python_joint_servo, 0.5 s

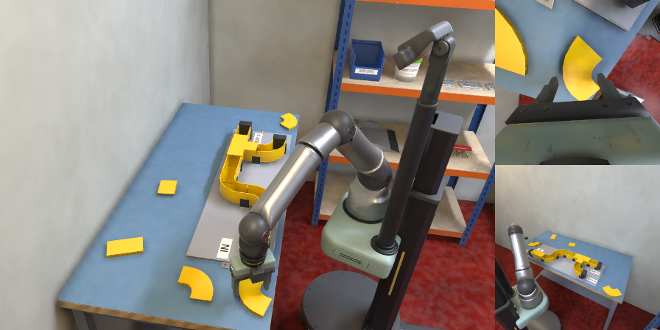R joints -69 39 8 81 -6 61 -60, 200 576 34, 0 0 -100, -66 -75 0, 77. Torso joints 398. Base. Camera -139 1255 980, 39 -72 -58, -87 -49 3
arm.servo_j([-1.207, 0.675, 0.143, 1.417, -0.105, 1.058, -1.049])
arm.gripper.move(0.077)
torso.move(0.398)
base.move(0.000, 0.000, 0.000)

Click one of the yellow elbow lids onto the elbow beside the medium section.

arm.servo_j([-1.204, 0.697, 0.146, 1.436, -0.108, 1.016, -1.047])
